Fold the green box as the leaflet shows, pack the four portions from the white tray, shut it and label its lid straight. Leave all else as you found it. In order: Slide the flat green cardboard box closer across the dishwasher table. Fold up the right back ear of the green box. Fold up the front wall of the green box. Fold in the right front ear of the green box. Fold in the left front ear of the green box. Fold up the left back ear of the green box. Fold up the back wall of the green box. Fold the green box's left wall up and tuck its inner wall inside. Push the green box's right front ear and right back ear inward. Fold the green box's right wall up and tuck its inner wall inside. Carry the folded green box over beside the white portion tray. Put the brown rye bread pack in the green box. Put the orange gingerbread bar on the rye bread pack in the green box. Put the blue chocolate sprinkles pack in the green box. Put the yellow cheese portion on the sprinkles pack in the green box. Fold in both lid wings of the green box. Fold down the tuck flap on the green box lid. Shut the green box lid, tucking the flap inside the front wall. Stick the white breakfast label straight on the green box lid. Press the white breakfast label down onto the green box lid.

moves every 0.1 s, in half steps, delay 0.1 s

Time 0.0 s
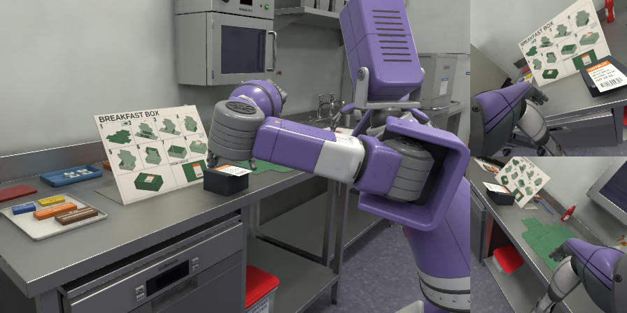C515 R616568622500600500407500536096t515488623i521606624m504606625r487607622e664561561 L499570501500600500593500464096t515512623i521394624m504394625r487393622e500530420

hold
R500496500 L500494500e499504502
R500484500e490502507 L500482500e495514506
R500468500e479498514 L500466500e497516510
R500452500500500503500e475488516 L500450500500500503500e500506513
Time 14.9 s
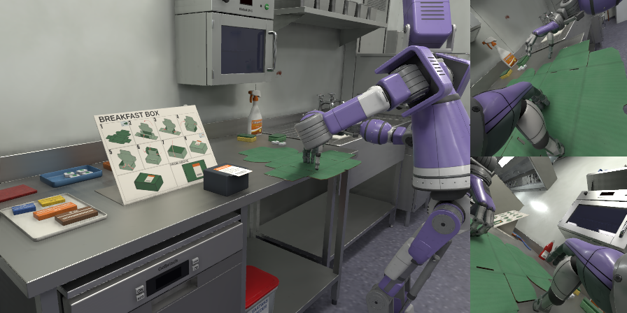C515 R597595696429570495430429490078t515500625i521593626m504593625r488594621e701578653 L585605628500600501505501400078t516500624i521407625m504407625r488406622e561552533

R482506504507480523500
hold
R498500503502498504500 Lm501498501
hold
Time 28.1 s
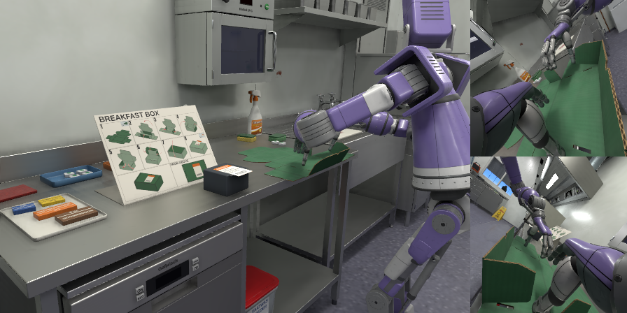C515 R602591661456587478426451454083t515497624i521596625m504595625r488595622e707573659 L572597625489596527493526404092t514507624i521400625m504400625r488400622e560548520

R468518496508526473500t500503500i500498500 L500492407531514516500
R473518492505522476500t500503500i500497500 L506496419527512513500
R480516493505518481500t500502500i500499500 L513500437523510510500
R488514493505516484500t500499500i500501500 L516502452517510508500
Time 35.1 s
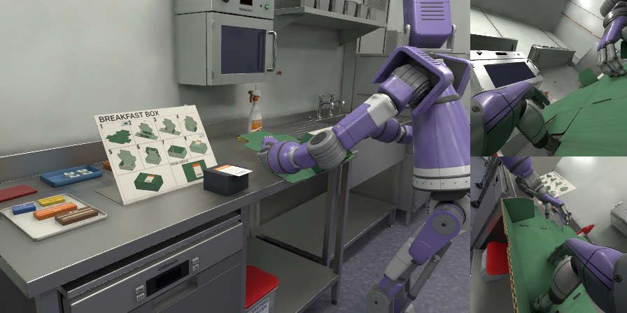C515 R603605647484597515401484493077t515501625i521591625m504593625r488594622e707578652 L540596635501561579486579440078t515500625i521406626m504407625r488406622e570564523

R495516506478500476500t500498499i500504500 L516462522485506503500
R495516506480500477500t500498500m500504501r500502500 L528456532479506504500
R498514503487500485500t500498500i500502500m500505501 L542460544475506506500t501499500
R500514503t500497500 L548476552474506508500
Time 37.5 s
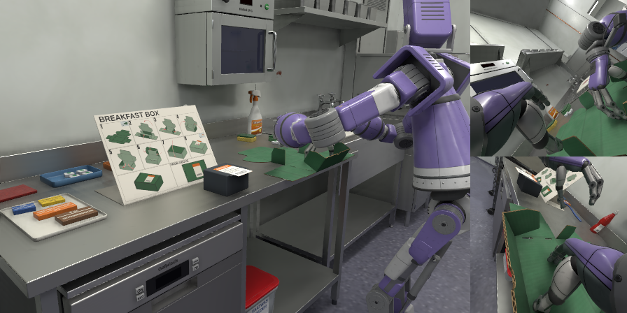C515 R594605638499600500400499494080t515500625i521592625m504596625r488594622e688579653 L552573625497569573475570433070t515495624i521409626m504410625r488410622e563545507

Rt500503500 L484464448508484506500t500498500i500501500
L453488479502472504500t500501500i500502500
L434504497498464503500
L432506501496464502500
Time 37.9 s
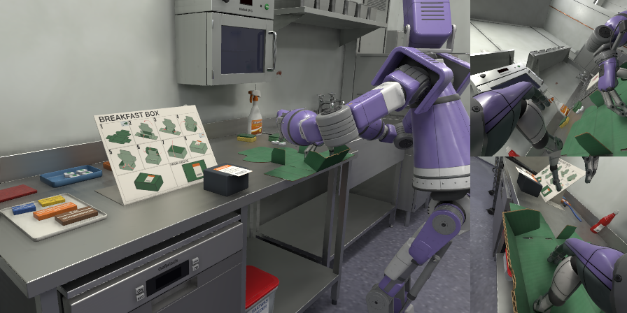C515 R594605638499600500400499494080t515500624i521592625m504596624r488594622e688579653 L546567616484565574481572433069t515494624i521410626m504411625r488410622e568541495

L441508498496466502500
Rt500502500 L451510495495472504500
L455520486489472501500
Ri500501500 L454530478483472499500
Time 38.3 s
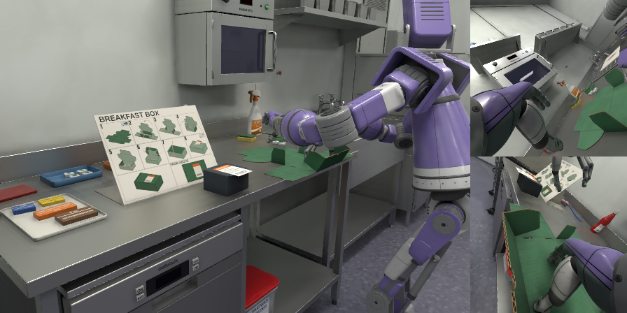C515 R594605638499600500400499494080t515500624i521592625m504596624r488594622e688579653 L534569615467567566495569428069t515495624i521411626m504411625r488410622e568542495

Rm500498501 L452536471477470497500
L455536470477470497500t500499500i500499500
L463530476481476498500t500499500i500501500m500501500
L480522487482488497500t500497500i500502500m500503500r500503500
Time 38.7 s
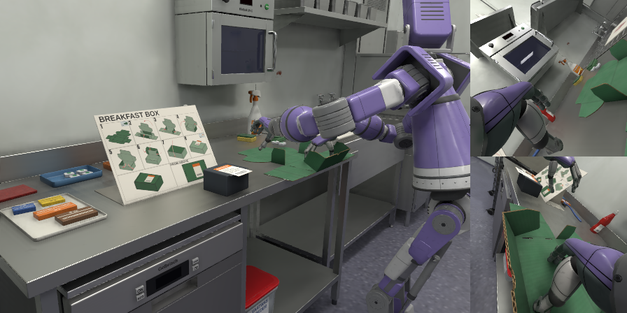C515 R594605638499600500400499494081t515499624i521593625m504596625r488594622e688579653 L524576608456576547513557419069t515495624i521411626m504411625r488410622e565536496

L498508506482506494500i500501500m500501500
L514496521481520488500t500497500m500501500r500505500
L521490529483526487500t500497500i500504500m499504500
L522488527483526487500t500497500m499505500r500503500
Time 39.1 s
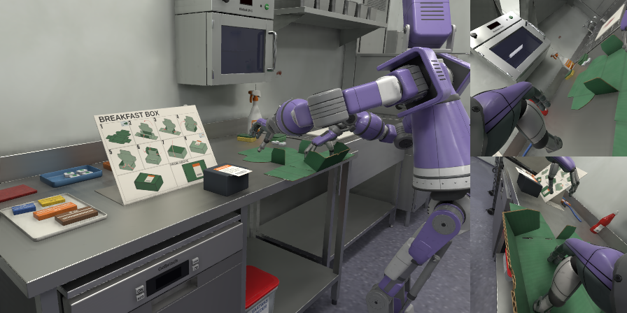C515 R594605638499600500400499494081t515499624i521593625m503596625r488594622e688579653 L525578610463584540510546412065t515492624i521412626m505412625r488414622e562530499

L521492526484524488500t500496500m500505500r500503500e476434542
L516492522487520490500i500504500m500504500
L512494517489516491500t500497500i500501500m500501500
L511494516488516493500i500502500m500502500r500502500
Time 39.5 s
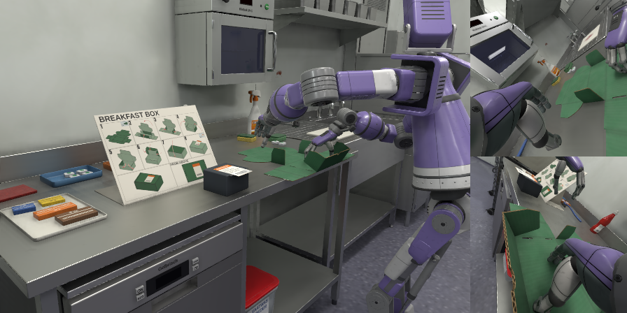C515 R594605638499600500400499494081t515499624i521593625m504596625r488594622e688579653 L529576614475590536499537407055t515488624i521417626m504418625r488418622e557516507

L514492521484520491500t499500500m500501500r500503500e490488530
L524492528481526485500t500498500i500502500r500505500
L526488532479528484500t500499500i500501500m500502500r500501500
L527490533481530485500t500495500i500505500m500505500r500505500
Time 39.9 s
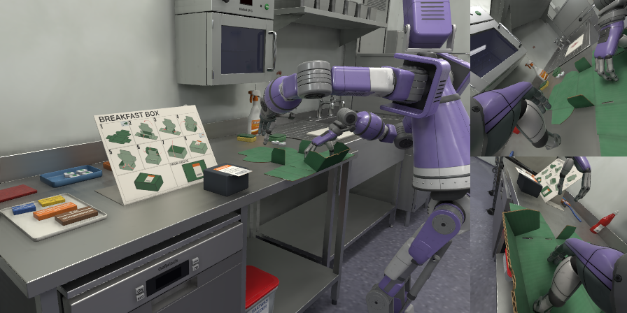C515 R594605638499600500400499494081t515499624i521593625m503596625r488594622e688579653 L533575618486595528487526404053t515486624i521419626m504419625r488422622e555512514

L524490534481530485500i500505500
L524490534481528485500t500496500i500505500m500505500r500505500
L524488534481528485500t500496500i500506500m500505500r500504500
L524492534479530484500t500496500i500506500m500505500r500504500
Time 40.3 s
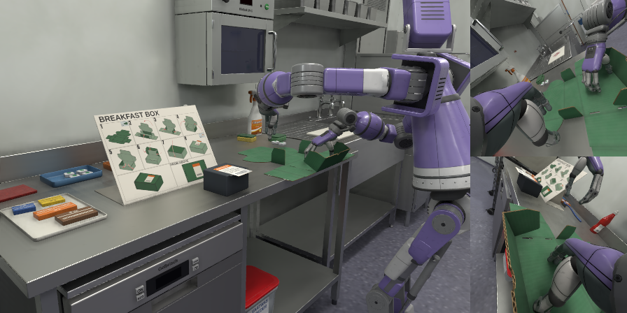C515 R594605638499600500400499494081t515499624i521593625m504596625r488594622e688579653 L539572625501599516469515406043t515482624i521424626m504425625r488426622e552513526

L524492534479530484500t500496500i500505500m500504500
L524492534481528485500t500499500i500501500m500501500e503494588
L524490534480528487500t500498500i500503500m500501500
L524492534480528487500t500499500i500501500
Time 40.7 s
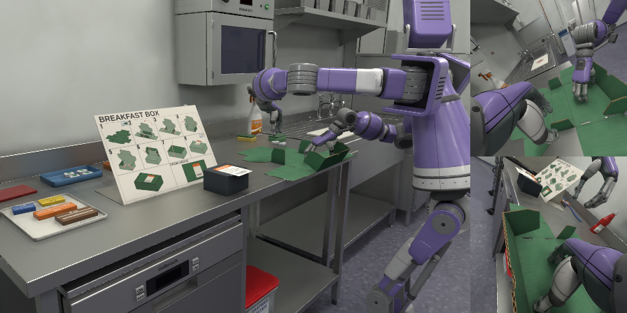C515 R594605638499600500400499494081t515499624i521593625m504596625r488594622e688579653 L545570631513599500451507413035t515479624i521429626m504429625r488429622e552513543

L526492535480530487500t500497500i500503500m500501500
L526494532481528485500t500498500i500499500
L517496521487518490500i500499500
hold
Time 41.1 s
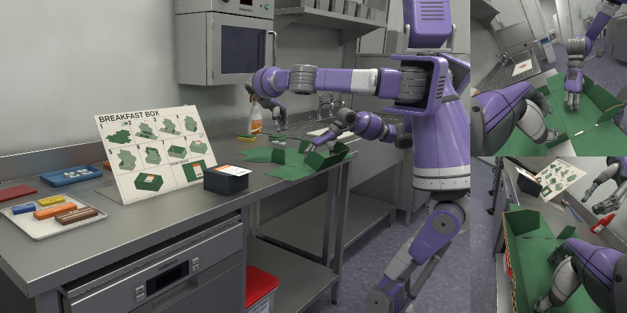C515 R594605638499600500400499494081t515499624i521593625m504596625r488594622e688579653 L551569637521596482434501425031t515476624i521430626m504430625r488429622e559515567

hold
L498500499
L499500502
hold
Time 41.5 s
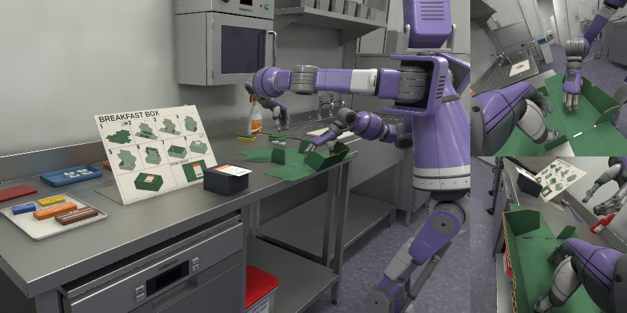C515 R594605638499600500400499494081t515499624i521593625m503596625r488594622e688579653 L551568637521596482434501425031t515476624i521430626m504430625r488429622e559515567

hold
hold
L497502500
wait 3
R506512499508500506500
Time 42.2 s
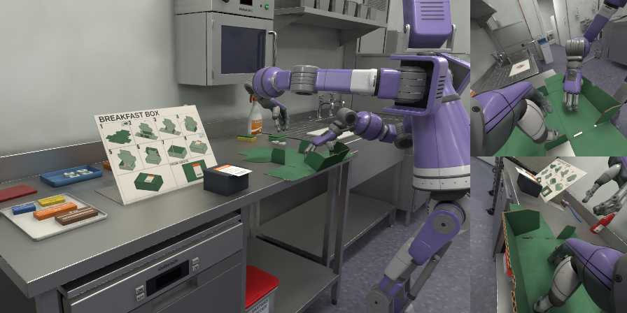C515 R594605638499600500400499494081t515499624i521593625m504596625r488594622e688579653 L551568637521596482434501425031t515476624i521430626m504430625r488429622e559515568

R508510496517500518500 L499500502
R511510496522500524500
R511510496522500524500
R510512497522500524500
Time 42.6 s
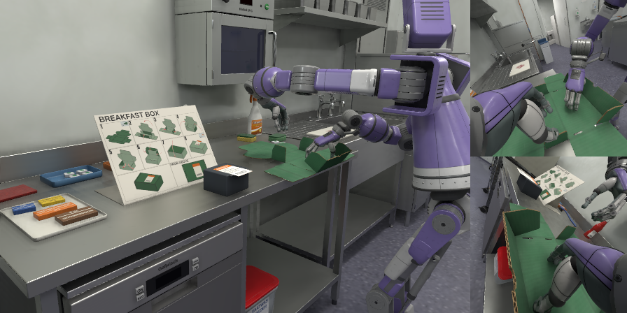C515 R594605638489599510401489494081t515499624i521593625m503596625r488594622e693581651 L550568637521596482434501425031t515476624i521430626m504430625r488429622e559515568

R507514498522500524500
R507514498522500524500
R507516498520500523500
R504514501513500515500
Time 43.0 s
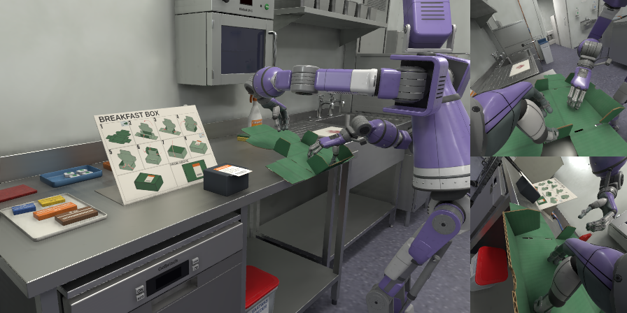C515 R595605637472593525404474491081t515499624i521593625m504596625r488594622e702583646 L551568637521596482434501425031t515476624i521430626m504430625r488429622e559515568

hold
hold
hold
L500524500497500498500t500498500i500502500r500503500
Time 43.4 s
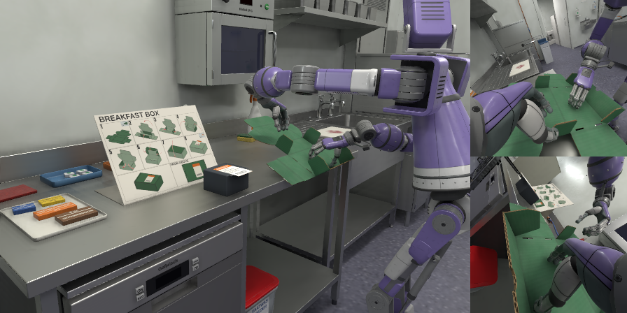C515 R595605637466589531406468489080t514499624i521593625m503596625r488594622e705584643 L551568637521596482434501425031t515476624i521430626m504430625r488429622e559515568

L501548498494500495500t500491498i500506498m500502499r500505500
L501562498495500494500t500495500i500505500m500505500
L500554500495500494500
L500536500t500499500i500500501m500500501
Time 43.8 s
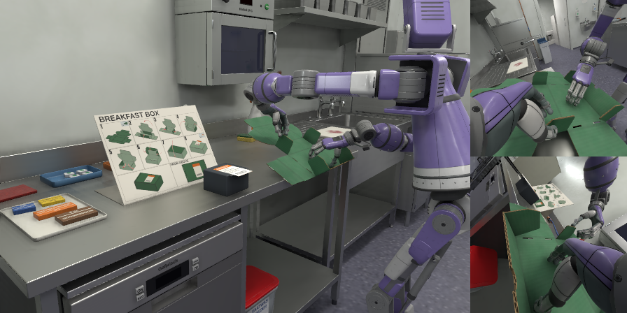C515 R595605637466589530406468489080t514499624i521593625m503596625r488594622e705584643 L551576636524595480434500425022t515470624i521435625m504432625r488433622e560520570

L502514501t501485496i500508498m500503499
Lt500501500i500501500m500501500
Lt500502501i500502500m500503500r500503500
Lt499503502i500502501m500504501r500505500
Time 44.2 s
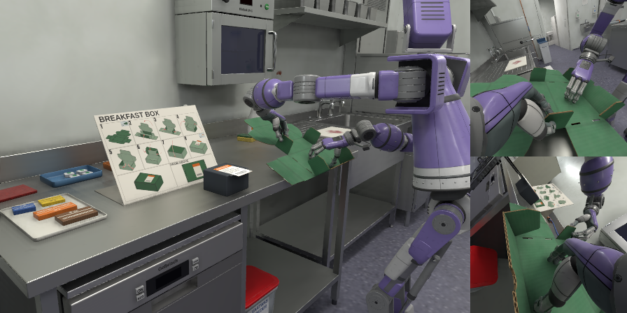C515 R595605637466589531406468489080t514499624i521593625m503596625r488594622e705584643 L551580636525594478434500425011t516463622i521439625m504435625r488434622e562523572

Li500504500m500505500
Lt500496500i500505500m500505500r500505500
Lt500496500i500505500m500506500r500505500
Lt500496500i500505500m500505500r500505500
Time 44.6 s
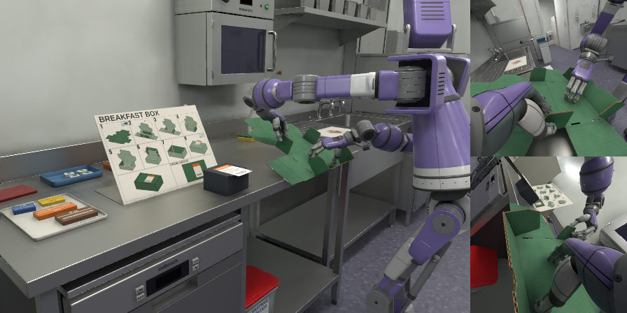C515 R595605637466589530406468489080t514499624i521593625m503596625r488594622e705584643 L551580636525594478434500425009t515466624i521442625m504441625r488440622e562523572

Lt500496500i500506500m500505500r500505500
Lt500496500i500505500m500506500r500505500
L497502500502500501500r500505500
R498512506493498492500 L501508498508500509500t501486495i499508497m500504498r500502499
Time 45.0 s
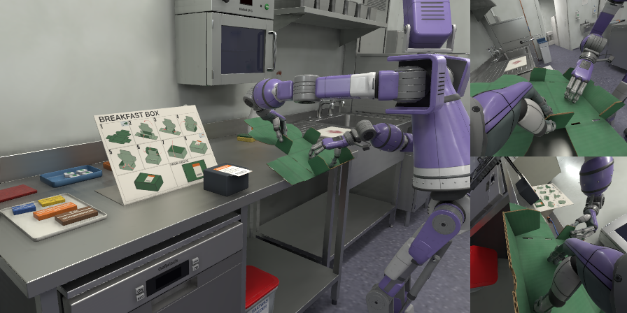C515 R595605637466589530406468489080t514499624i521593625m503596625r488594622e705584643 L551580636525594478434500425002t515463625i521447626m504446626r488445622e562523572

R494512508488498486500 L507512498518502516500t504471486i499515492m501507495r500505498
R493512510485500481500 L509514494523502520500t506461477i498520488m501510493r501506497
R494512508485500481500 L509514492524502521500t506463478
R496512509483500479500 L510516490524502521500t505463479i494522489m500511494
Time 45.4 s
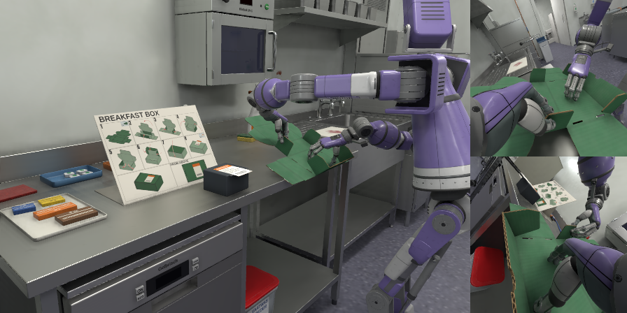C515 R595605637473593524404474491081t514499624i521593625m503595624r488594622e701583646 L552582636516598488433502426000t516460624i524449625m504448625r488447622e557522562

R496514509483500479500 L510516490524502521500i496523488
R496514509484500478500 L513518490523502523500i497524488
R497514510484502478500 L514518488523502523500
R497514510483502477500t500502501 L515520487525502524500
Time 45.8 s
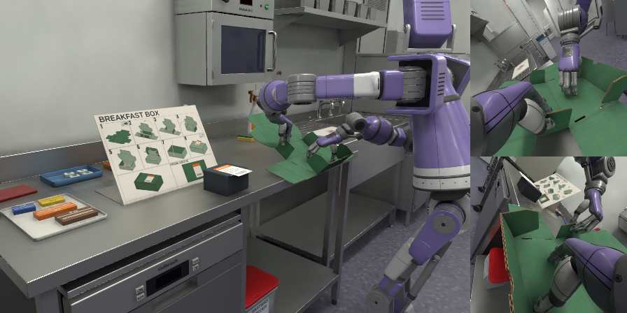C515 R594605637484598513401485492080t515499624i521593625m504594624r488594622e695581650 L554585635501600504432503427000t515459623i521448625m502448625r488448621e553521549

R497516508484502478500 L514522485526502522500
R498516509487500480500 L515520487525504524500
R501516506491500486500 L515516487523504523500e500496454
L515510487521504521500
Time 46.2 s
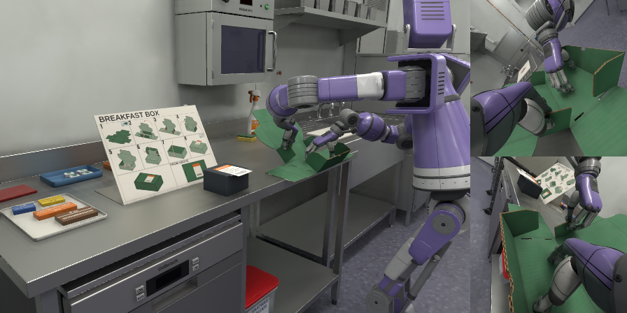C515 R594605638496600503400496493080t515499624i521593625m504594624r488594622e689579652 L556589632485597521430505429000t515459623i521448625m502448625r488448621e552523537

Rt500503500m500500501 L517506485520504520500
R507516500i500499500 L518506483519504517500
R512516497 L519508482519504517500
R515516494498502496500 L520510480520504520500
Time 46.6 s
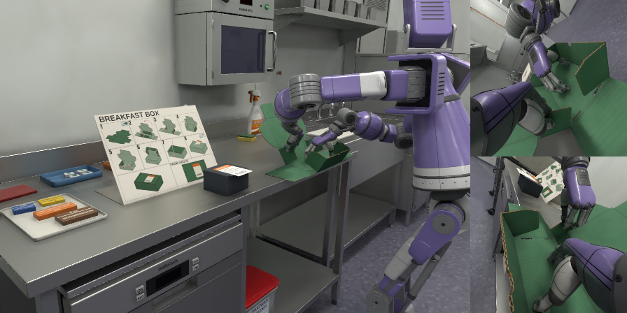C515 R594605638498600501400498493080t515499624i521593625m504594624r488594622e688579653 L559590630473590535427505432000t515459623i521448626m502448625r488449621e552522530

R514516491 L522510481518504519500
R516514489 L523512480518504519500i498525487m503511494
R516514489 L522512481518504519500
R517514488 L522514481518504519500
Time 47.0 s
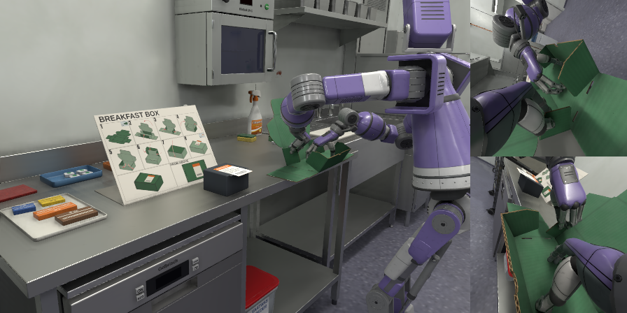C515 R596605636499600500400499494078t512502624i521592625m504597625r488594622e690579652 L563592626462578549424504435000t515459623i521447626m503448625r488449621e554524521

R517512488t503499500 L519516482518504519500
R516510489i500501500 L518516483517504521500
R514506491498500499500 L515518484517504521500t504464480r500502499
R515486497494502501500 L507512488510502513500
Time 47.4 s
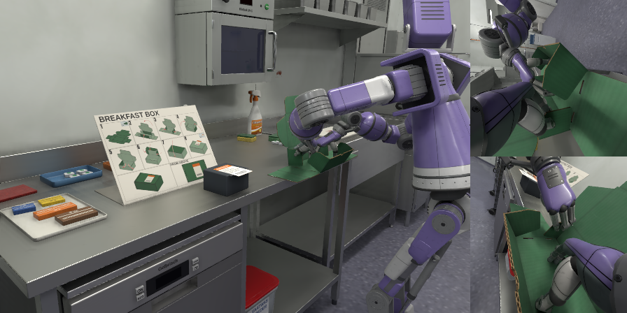C515 R598605634499600500400499494077t513503624i521593625m503596625r488594622e692580652 L567594623454566560422502438000t516459623i521447626m504448625r488449621e558536512

R513462503489504504500t502501500i500497500m500497500r500497500
R512456514480508510500i500499500m500499500r500496500
R515466519471510515500t501510501i500495501m500498500r500494500
R520476523467512517500t500503500i500497500m500498500r500498500
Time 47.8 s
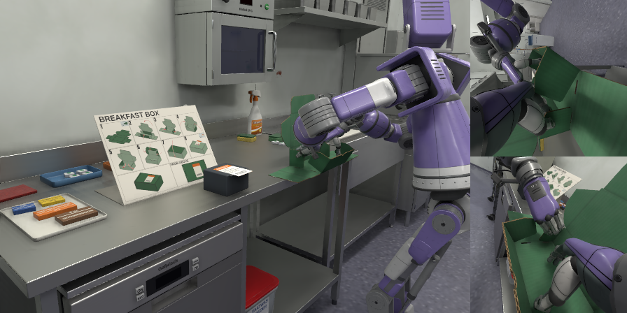C515 R600599635496600493400496497075t515503624i521591625m504594625r488592622e694579653 L568594622452562562421501438000t515459623i521447626m504448625r488449621e559538510

R520476523465512519500t500504500i500495500m500495500r500496500
R517480521467512517500m500495500
R517480521465514516500i500498500m500495500
R520482520465514516500t500505500i500497500m500499500 Lt504465480i497526486
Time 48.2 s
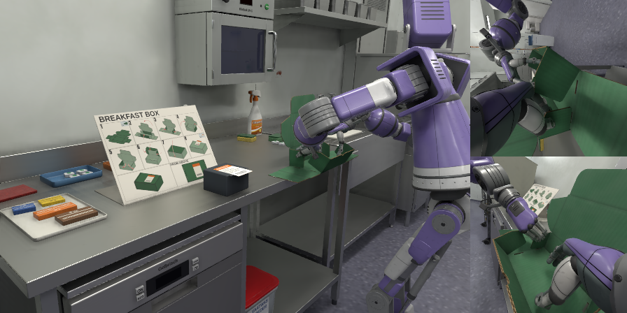C515 R603594638482594471402483508065t515508624i521587625m504589625r488587622e706578653 L568594622452562562421501438000t515459623i521447626m504448625r488449621e559538510

R518482519467512517500t500510500i500494500m500498500
R518484519467512517500t500499500i500499500
R518484519465514519500i500502500
R518486519465514519500
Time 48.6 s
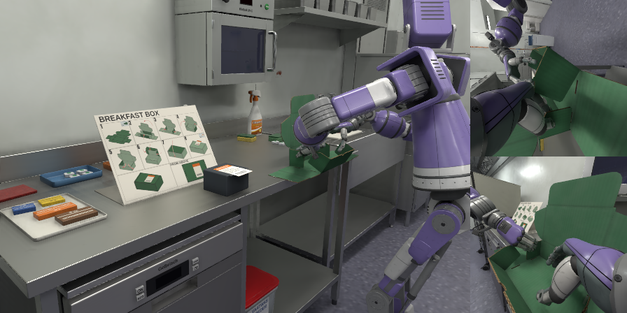C515 R607589641467581452406475522055t515514624i521582625m504587625r488586622e716577650 L568594622452562562421501438000t515459623i522447626m504448625r488449621e559538510

R518488516467512517500
R518490516467512517500
R518492516467512517500
R517492518464512518500
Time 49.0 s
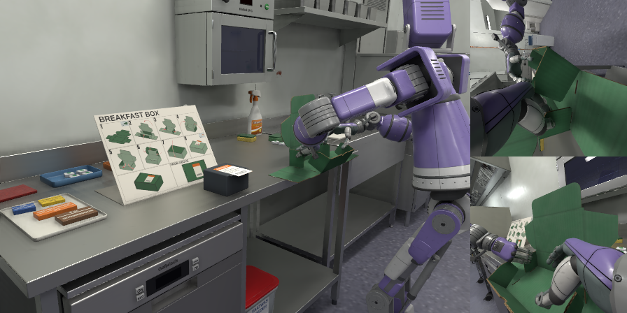C515 R610586644452563438412470537063t515508624i521586625m504586625r488586622e724577645 L568594622452562562421501438000t515459623i522447626m504448625r488449621e559538510

R517492518464512518500
R516492515467512517500
R518494516467514517500
R518496516465514519500
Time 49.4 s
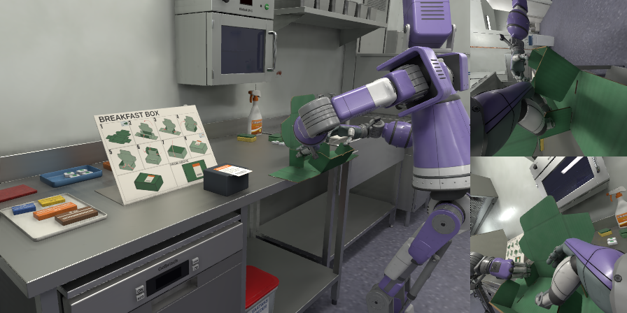C515 R613583647440539430420470552063t515508624i521586625m504586625r488586622e727580636 L568594622452562562421501438000t515459623i522447626m504448625r488449621e559538510

R516498515467512517500
R511498509479506511500
R505500504492502504500
hold
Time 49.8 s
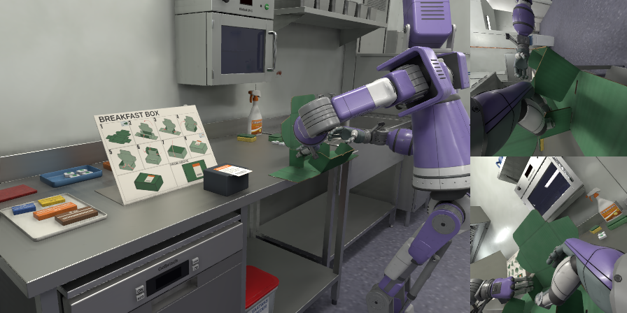C515 R616581650431517430428474564063t515508624i521586625m504586625r488586622e726584626 L568595622452562562421501438000t515459623i522447626m504448625r488449621e559538510

Li497527485r500501500
R498500499
hold
R500508500 L500506500503500502500t503470485i498523489m501509495
R500522500500498500500 L502510497507500508500t502473488i498521490
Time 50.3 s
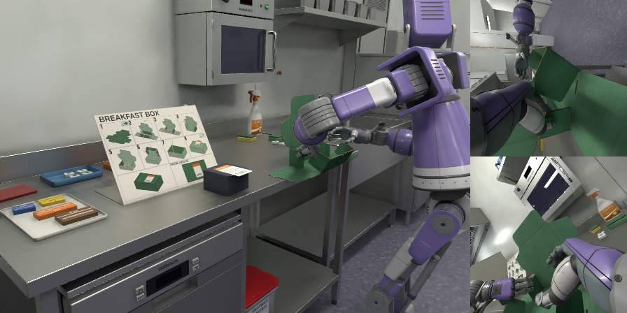C515 R616581650431517430428474564063t515508624i521586625m504586625r488586622e726584626 L568595622452562562421501438000t515459623i521447626m504448625r488449621e559538510

R495526504 L504510495507500510500t502476489i498519491m501507496
R483518509500498500500 Lt502478490i499518491
R473510515 Lt502479491m501506497r499500500
R471508518 Lt501480492i498518492
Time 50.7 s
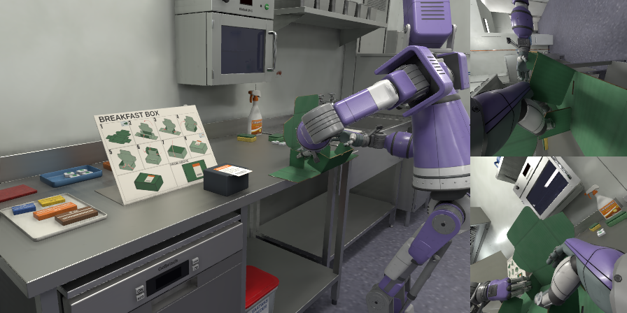C515 R614585651432517429427474563063t517508624i521586625m504586625r488586622e723586626 L569595621449557565421499439000t515460624i520448626m504448625r488449621e561542508

R472512517t497500500 Li500516493m500505497
R475516513 L497504500t502481492r501500500
R480518510t496503500i500499500m500499500r499498500 Li500515493r501503499
R490518507t497510499i500494500m500497500 Lt503481493m500504498
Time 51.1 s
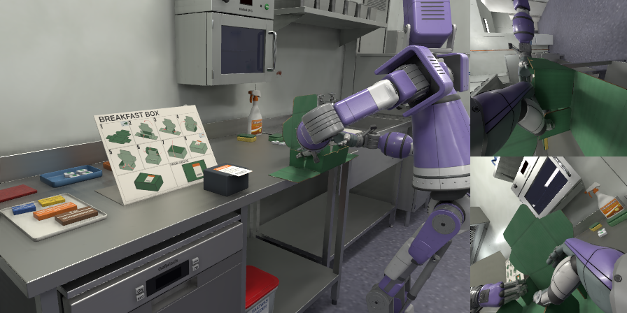C515 R609586655432517428427474563062t519510625i521586625m504586625r489586622e718587629 L569595621449557565421499438000t514461624i519448625m504448625r487449621e562542508

R496518502t497517498i500490499m500494499r498496500 Lr500502499
R499518502t498520497i500487499m500492499 Li502514494
Rt498512498m500492499 Lt502490497i502508497m500502499r500501500
Rt498500500i500498500m500496500 Lt500500499i499500500m501500500r500500501
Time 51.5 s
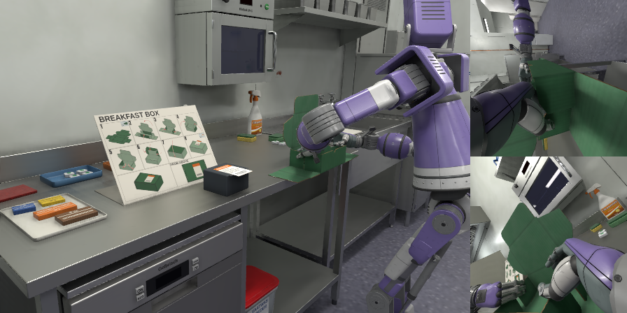C515 R608587655432517429427472563034t518528623i521574625m504580624r491582621e716587629 L569596621449557565421499438000t514461624i518448625m504448625r487449621e562542508

Rt498492501i500503500m500499500 Lt500501500i499499500m500499500r500499500
Rt498490502i500505501m499502501 Lt500501500i499498500m500498500r500498500
Rt497490502i500504501 Lt500501500i500498500m500497500r500497500
Rt497491501i500503500 Lt500502500i499497500m500497500r500497500
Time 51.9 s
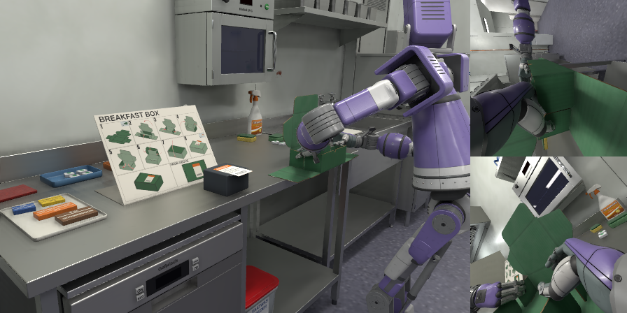C515 R608587655432517429428472563039t519524624i521577625m504579625r491582621e716587629 L569596621449557565421499438003t513463624i518446625m504446625r487447622e562542508

Rt496492500i500502500m500501500 Lt501509500i500490500m500491500r500489500
Rt496492500i500502500 Lt501509500i502489500m500489500r500489500
Rm500501500 Lt501506500i502491500
Ri500501500 Li503496500r500495500
